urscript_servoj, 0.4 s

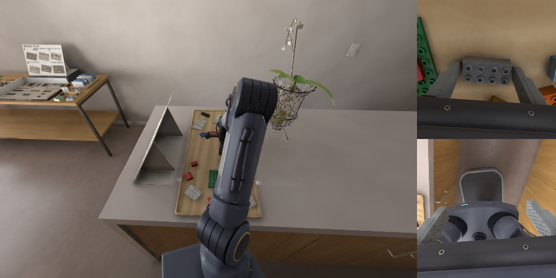R joints -41 18 1 59 -17 115 36, 369 -77 446, 0 0 -100, 0 -100 0, 110. L joints 33 22 -45 103 15 42 72, 200 582 26, 0 0 -100, 44 90 0, 73. Torso joints 580. Base. Head 76 44. Camera -8 82 678, 17 70 -70, 97 -24 0
servoj([-0.7148, 0.3187, 0.0158, 1.0351, -0.2911, 2.0107, 0.6353]) # right
rq_move(0) # right
servoj([0.5688, 0.3898, -0.7829, 1.7924, 0.2545, 0.7403, 1.2557]) # left
rq_move(85) # left
set_torso([0.580])
set_base([0.000, 0.000, 0.0000])
set_head([1.3260, 0.7689])

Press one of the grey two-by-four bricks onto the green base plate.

servoj([0.5714, 0.3942, -0.7810, 1.7904, 0.2578, 0.7391, 1.2543]) # left
rq_move(178) # left
set_base([0.000, 0.000, 0.0006])
